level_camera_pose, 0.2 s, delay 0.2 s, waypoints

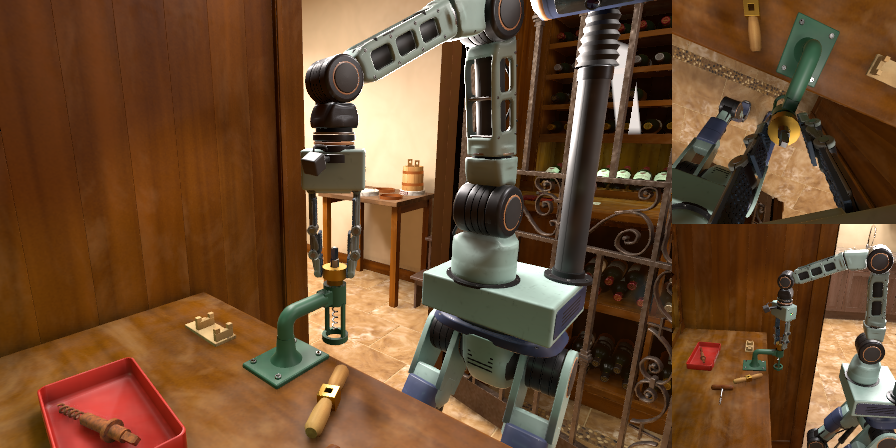R -3 207 611, 0 100 0, -100 0 8, 39. Base. Camera 338, 0 23 97, 100 0 0
R499552403500600500400500508039 B500500500

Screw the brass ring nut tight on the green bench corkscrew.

R499552403499600499403499477048
